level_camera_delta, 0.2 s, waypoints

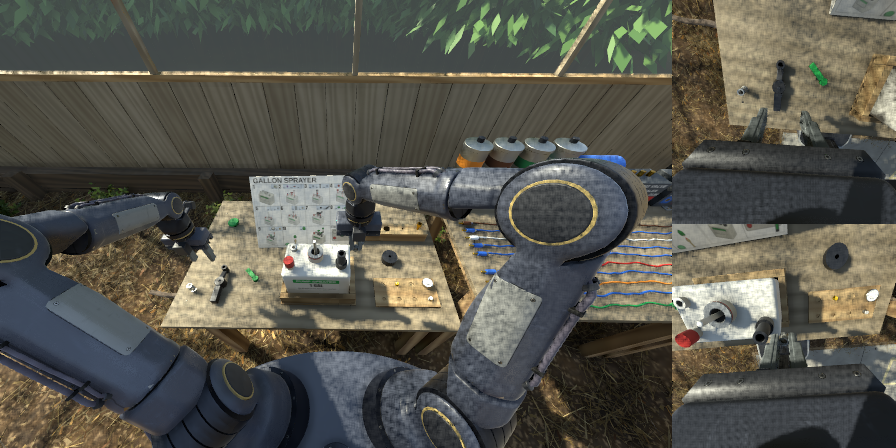R 58 526 378, 0 100 0, 100 0 -2, 12. L -420 604 387, 1 100 0, 100 -1 0, 47. Base. Head 0 49. Camera 798, 0 75 66, 100 0 0

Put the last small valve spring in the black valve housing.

R468495507500500500496 L500500500 B500500500
